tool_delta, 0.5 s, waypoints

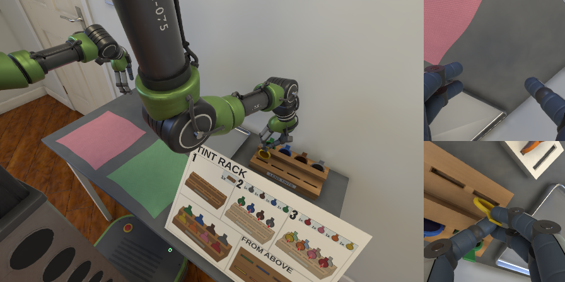R 235 552 514, -21 98 -1, -97 -21 -9, 0, tips 0 -6 144, 12 5 146, -12 1 145. L -312 492 779, 7 99 16, -3 -16 99, 69, tips 0 44 146, 12 -43 147, -12 -43 147. Base. Camera 661, 5 72 69, 100 -7 0

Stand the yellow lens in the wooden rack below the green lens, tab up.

R502500507499498498500t500507497i500493496m500496498 L500500500500500500501t500500500i500500500m500500500 B500500500
